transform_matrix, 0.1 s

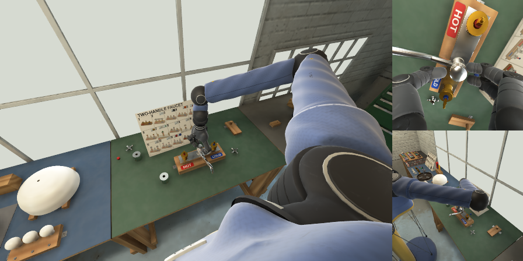R 577 -391 119, 0 0 -100, 100 9 0, 40, tips 0 -34 159, 15 26 158, -15 31 161. Base. Camera 122 -53 846, 58 -40 -71, -57 -82 0
matrix: -0.089 0.996 0.000 0.577 0.996 0.089 -0.002 -0.391 -0.002 0.000 -1.000 0.119; gripper: 0.040; thumb: 0.000 -0.034 0.159; index: 0.015 0.026 0.158; middle: -0.015 0.031 0.161
base: 0.000 0.000 0.000

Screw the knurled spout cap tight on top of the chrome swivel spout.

matrix: -0.088 0.996 0.000 0.578 0.996 0.088 0.000 -0.393 0.000 0.000 -1.000 0.119; gripper: 0.044; thumb: 0.000 -0.033 0.159; index: 0.015 0.035 0.160; middle: -0.015 0.032 0.160
